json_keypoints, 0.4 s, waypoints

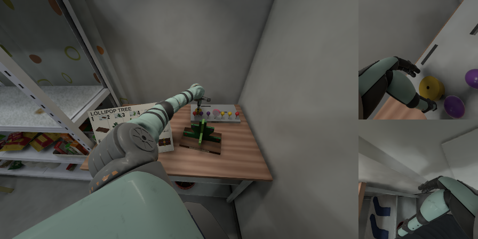R 167 -224 56, 44 86 -28, 55 -50 -67, 81, tips 13 -10 103, 18 89 104, 3 90 105. L 560 586 75, -7 -6 -100, -73 -68 9, 67, tips 13 0 104, 18 -79 105, 3 -79 105. Base. Head 56 42. Camera 71 70 639, 37 61 -70, 83 -56 -5
{"right": {"points": [114.7, -326.5, 88.8, 139.5, -198.8, 89.5, 195.0, -248.9, 22.2], "thumb": [12.6, -10.3, 103.3], "index": [17.8, 89.0, 104.3], "middle": [3.4, 89.6, 105.3]}, "left": {"points": [568.0, 593.9, 194.1, 528.2, 557.1, 78.6, 591.6, 615.8, 70.7], "thumb": [12.6, 0.4, 104.3], "index": [18.1, -78.5, 105.1], "middle": [3.0, -79.4, 104.9]}, "base": [0.0, 0.0, 0.000], "head": [0.976, 0.735]}

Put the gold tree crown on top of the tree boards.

{"right": {"points": [114.8, -326.4, 88.7, 139.7, -198.7, 89.4, 195.3, -248.8, 22.2]}, "left": {"points": [565.7, 592.8, 166.6, 535.4, 560.6, 50.0, 581.8, 609.6, 44.1], "thumb": [12.6, -9.8, 104.3], "index": [18.1, -68.1, 105.1], "middle": [3.1, -70.1, 104.9]}, "head": [0.975, 0.735]}
